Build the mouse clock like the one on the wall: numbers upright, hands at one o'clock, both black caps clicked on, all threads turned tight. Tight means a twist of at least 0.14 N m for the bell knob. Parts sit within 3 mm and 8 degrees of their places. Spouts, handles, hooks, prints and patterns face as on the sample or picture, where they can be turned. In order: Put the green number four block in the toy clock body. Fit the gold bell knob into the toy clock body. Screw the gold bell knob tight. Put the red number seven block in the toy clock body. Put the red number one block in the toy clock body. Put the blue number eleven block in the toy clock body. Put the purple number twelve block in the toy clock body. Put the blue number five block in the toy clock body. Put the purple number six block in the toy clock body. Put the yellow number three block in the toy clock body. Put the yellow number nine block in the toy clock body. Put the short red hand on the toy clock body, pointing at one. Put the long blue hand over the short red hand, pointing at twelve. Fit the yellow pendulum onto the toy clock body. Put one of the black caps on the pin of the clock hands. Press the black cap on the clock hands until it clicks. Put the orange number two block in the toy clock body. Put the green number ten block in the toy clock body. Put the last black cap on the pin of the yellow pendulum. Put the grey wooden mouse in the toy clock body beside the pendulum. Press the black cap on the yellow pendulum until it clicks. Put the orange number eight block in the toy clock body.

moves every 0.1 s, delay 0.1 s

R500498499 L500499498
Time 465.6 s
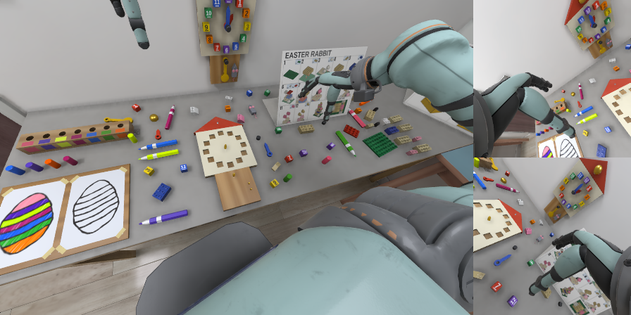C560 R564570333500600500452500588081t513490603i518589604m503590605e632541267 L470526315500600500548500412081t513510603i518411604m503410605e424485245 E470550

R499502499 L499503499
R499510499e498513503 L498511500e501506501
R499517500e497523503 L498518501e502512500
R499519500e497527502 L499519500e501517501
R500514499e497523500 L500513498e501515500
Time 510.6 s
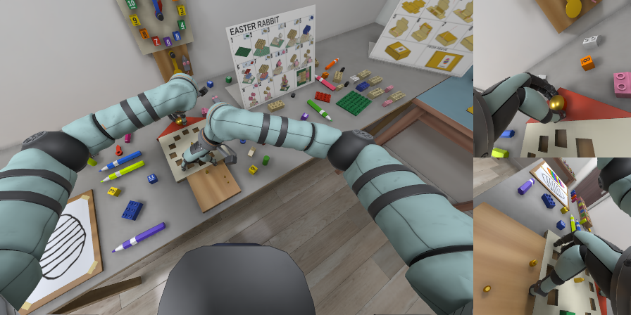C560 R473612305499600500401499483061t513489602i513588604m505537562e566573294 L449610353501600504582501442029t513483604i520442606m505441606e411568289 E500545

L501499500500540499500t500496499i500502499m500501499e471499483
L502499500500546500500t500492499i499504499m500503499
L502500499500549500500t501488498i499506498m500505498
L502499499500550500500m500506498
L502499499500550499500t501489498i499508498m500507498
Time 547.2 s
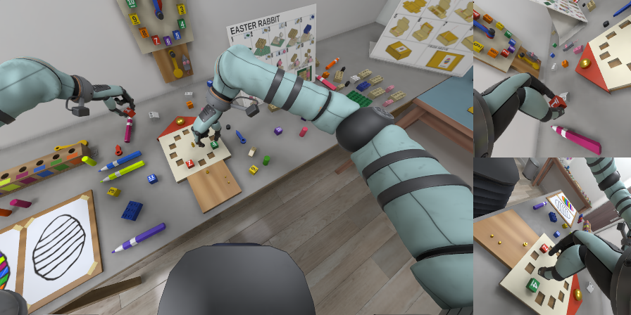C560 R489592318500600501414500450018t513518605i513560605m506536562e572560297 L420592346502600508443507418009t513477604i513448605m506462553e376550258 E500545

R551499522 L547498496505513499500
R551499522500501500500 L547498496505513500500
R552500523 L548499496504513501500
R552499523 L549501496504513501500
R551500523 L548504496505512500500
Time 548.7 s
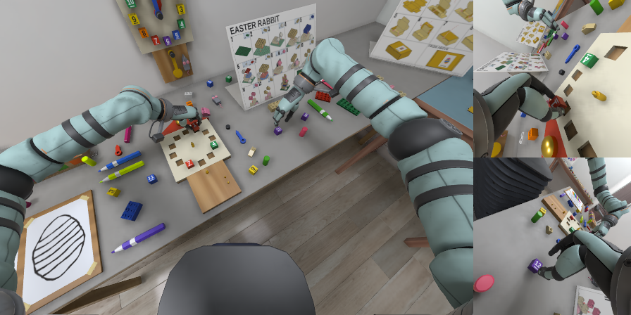C560 R542602342500600500413500450018t513518605i513560605m506536562e592561291 L466607343507597522413516453009t513477604i513448605m506462553e390568272 E500545

hold
hold
R499499498 L499499499
hold
L499499499
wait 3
L500498499500500501500
L500499500
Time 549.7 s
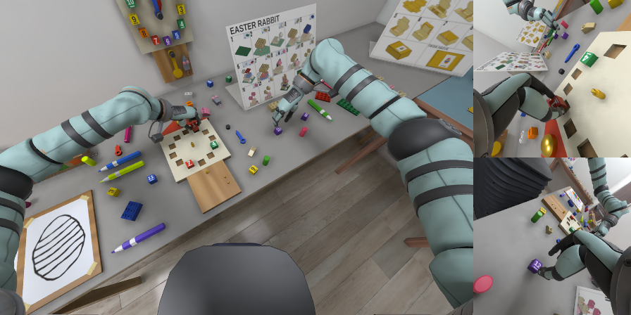C560 R542602342500600500413500450018t513518605i513560605m506536562e591561291 L466607343506597522413516453009t513477604i513448605m506462553e390568272 E500545

L500501500500499501500
L500502499
L500502498500500500500
L500502498
L500501498
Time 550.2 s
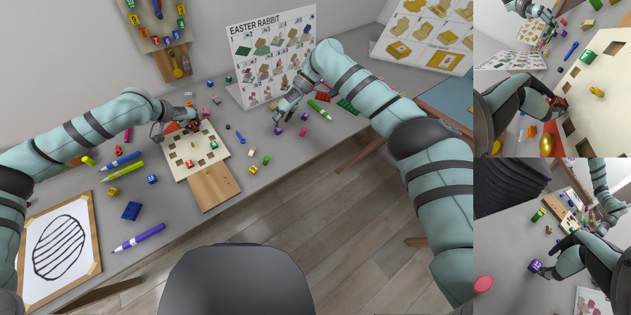C560 R542602342500600500413500450018t513518605i513560605m506536562e591561291 L465608343505598522413515452009t513477604i513448605m506462553e390569272 E500545

L500500497
L500499497497500501500
L500500499493500502500
L501500501491500502500
L501501502490500503500
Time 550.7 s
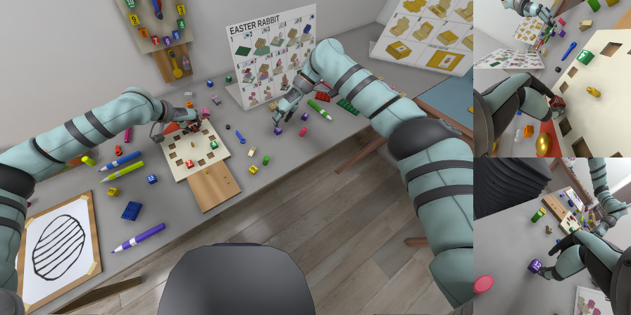C560 R542602342500600500413500450018t513518605i513560605m506536562e591561291 L465610342504599515413510451009t513476604i513447605m506462553e392568275 E500545

L501501503490500503500
L500500503491500503500
L500499501494500502500
L500499500
hold
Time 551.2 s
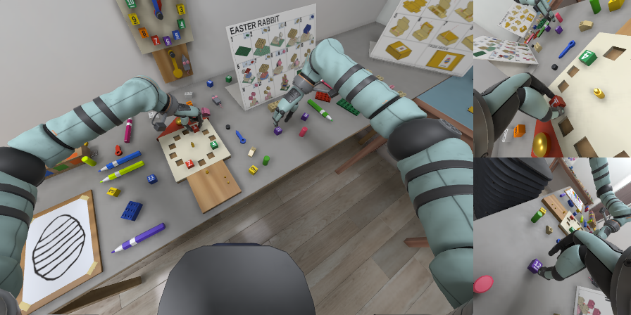C560 R542602342500600500413500450018t513518605i513560605m506536562e591561291 L465610344499600500413499451009t513476604i513447605m506462553e396566279 E500545

hold
L500499499t500494499i501506499
L500498499t500499500i500501500
Lt500501500i500499500
Lt500501500i500499500
Lt500502500i500498500
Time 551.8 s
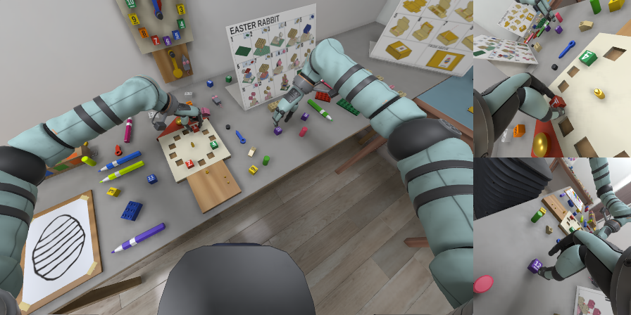C560 R542602342500600500413500450018t513518605i513560605m506536562e591561291 L466610343499600500413499451011t513478604i513446605m506462553e396565279 E500545

Lt500502500i500497500
Lt500504500i500495500
Lt500502500
Li500498500
L500492499
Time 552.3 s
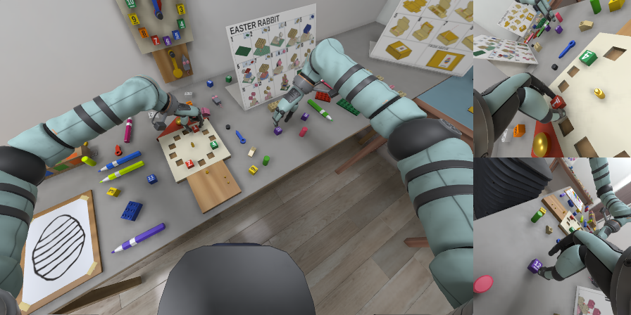C560 R542602342500600500413500450018t513518605i513560605m506536562e591561290 L466610343499600500413499451017t513481604i513441605m506462553e396565279 E500545

L500482499
L498471494i500499500m500501504
L494463486t500501500m500501506
L486466475i500499500m500501506
L479475463i500499500m500500505
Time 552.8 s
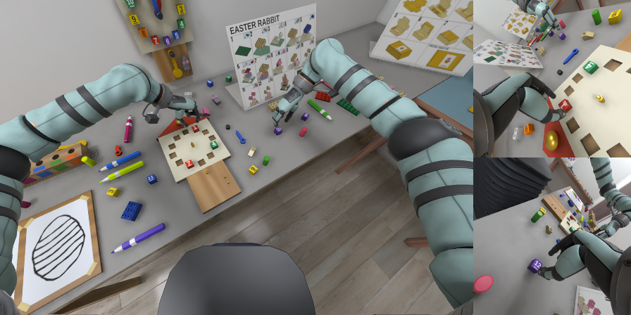C560 R542602342500600500413500450018t513518605i513560605m506536562e591561290 L463597340499600500413499451017t513481604i513440605m506463557e390557276 E500545

L474485456499500499500m500500504
L472493453m500500502
L473497452m500500501
L473499452
L474502453m500500501
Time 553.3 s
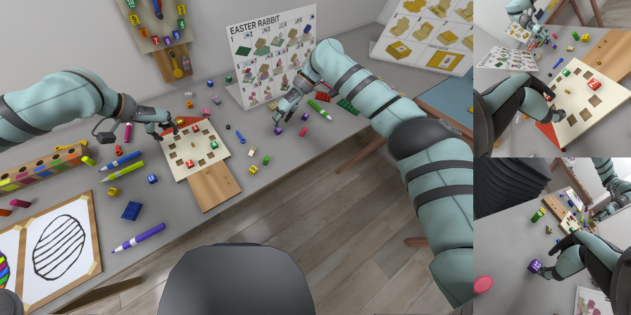C560 R542602342500600500413500450018t513518605i513560605m506536562e592561291 L449592316500600501413500450018t513482604i513439605m506464562e373545253 E500545

L474505454
L478511461
L483517470
L490518482
L496515492
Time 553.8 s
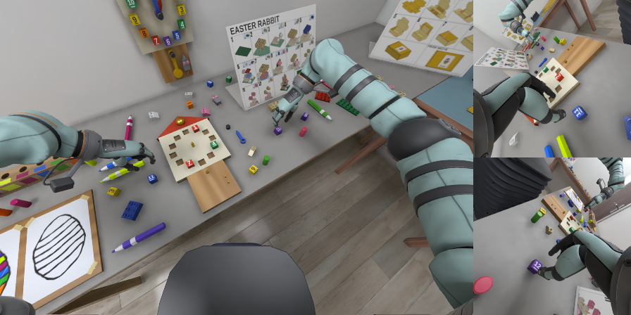C560 R542602343500600500413500450018t513518605i513560605m506536562e591561291 L437599296500600500413500450018t513482604i513439605m506464562e370528236 E500545

L499509497
L500503499
hold
hold
hold
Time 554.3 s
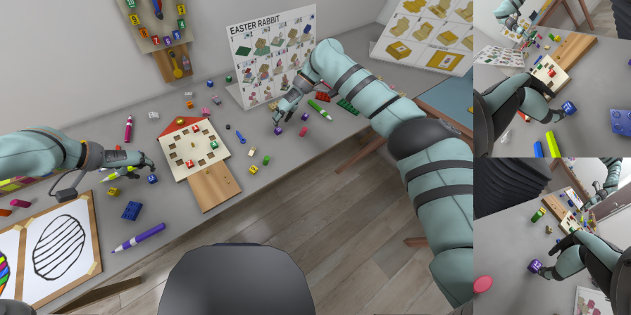C560 R542602342500600500413500450018t513518605i513560605m506536562e591561291 L437602295500600500413500451018t513482604i513439605m506464562e370530236 E500545

hold
R500506499499499500500
R500513499
R500516499
R501517499
R501514499
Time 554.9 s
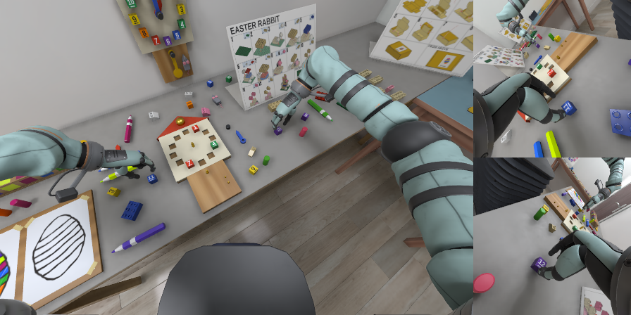C560 R542609342500600499414500450018t513518605i513560605m506536562e589565291 L437602295500600500413500451018t513482604i513439605m506464562e370530236 E500545

R500510499t500504500i500497500
R500505499t500506500i500495500
R501502499i500494500
Rt499505500i500494500
Rt499505500i500494500
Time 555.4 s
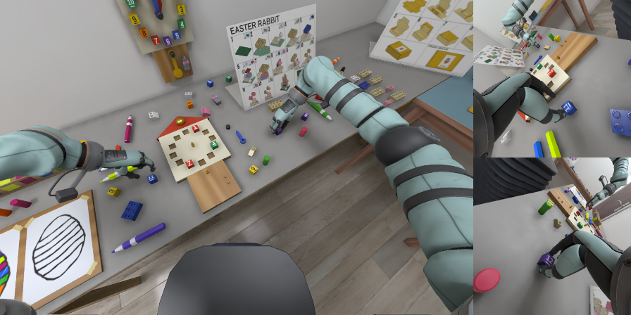C560 R542613343500600499414500450011t513523605i513555606m506536562e589567290 L437602295500600500413500451018t513482604i513439605m506464562e370530236 E500545

Rt500502499i500497499
Rt501506498i501494498m500500499
Rt502510497i502490497m500500497
hold
R500497498m500500497
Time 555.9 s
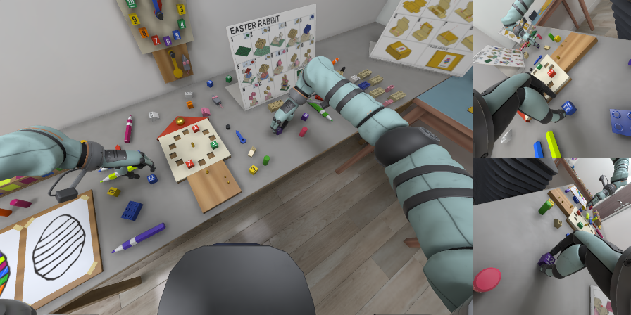C560 R542613343500600499414500450008t513524604i513553605m506537560e589566290 L437602295500600500413500451018t513482604i513439605m506464562e370530236 E500545

R500490498m500500497 L500498498501500499500
R500481499
R500471499
R496464498500500501500m500500497
R484464499
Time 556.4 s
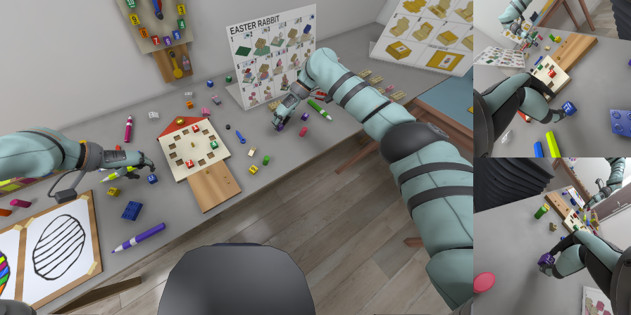C560 R541604343500600500414500450008t513524604i513553605m506537557e590561291 L437602295501600500413501451018t513482604i513439605m506464562e370529236 E500545

R472470499
R463482498m500501498
R460493498500499500500
R465499499
R473501499501500501500e479498505
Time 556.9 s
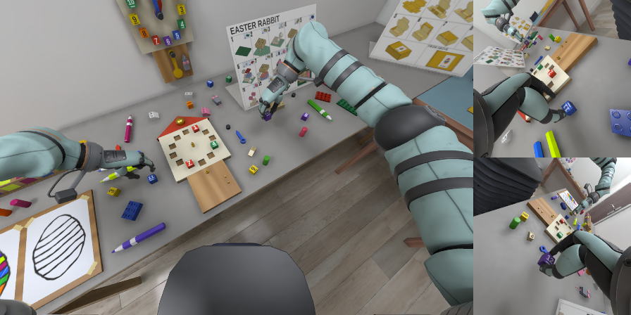C560 R524594343500600499414500449009t513524604i513553606m506538553e579557296 L437602295501600500413501451018t513482604i513439605m506464562e370529236 E500545

R483503498 L501498499
R491504498
R497503499
hold
hold
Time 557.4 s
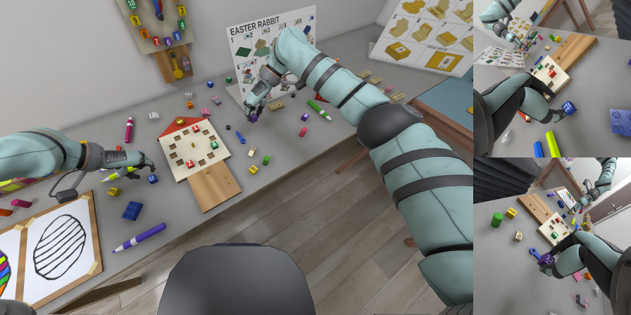C560 R517596343499600500414500449009t513524604i513553605m506538553e575558297 L437603296501600500413501451018t513482604i513439605m506464562e370530236 E500545

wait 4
R502499498
hold
hold
R501498499
hold
L501502499
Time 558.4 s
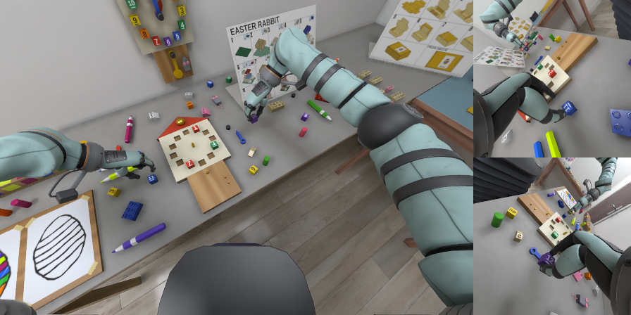C560 R517596343499600500414499449009t513524604i513553605m506538553e576558297 L437603296501600500413501451018t513482604i513439605m506464562e370530236 E500545

L502509499500500501500
L501515499
L500517499
L501515499
L501512498
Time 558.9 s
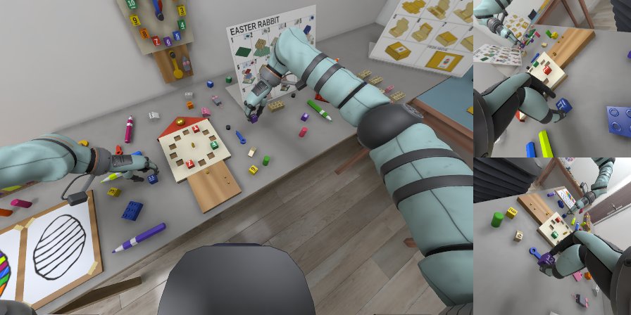C560 R517596343499600500414499449009t513524604i513553606m506538553e576558297 L437610296500600500413500451018t513482604i513439605m506464562e369537238 E500545

L501508498t500495500i500505500
L501503499
L500500499i500505500
L501499499t500496500i500505500
L501499499i500505500
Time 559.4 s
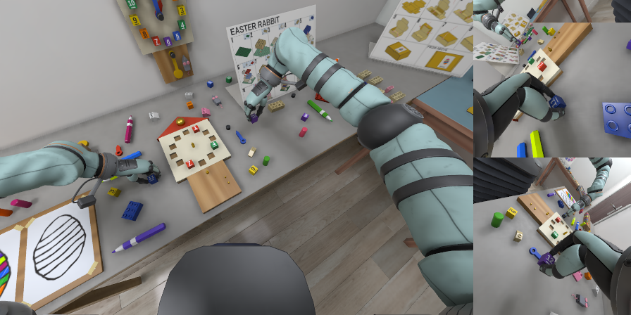C560 R517596343499600500414499449009t513524604i513553605m506538553e576558297 L437614295500600500413500451011t513477604i513444605m506464562e369540238 E500545

Lt500501500i500502500
Lt500496499i501505498m500500499
Lt501492498i502508497m500500497
Lt501490497i501508497
L501493499i501508498m500500497
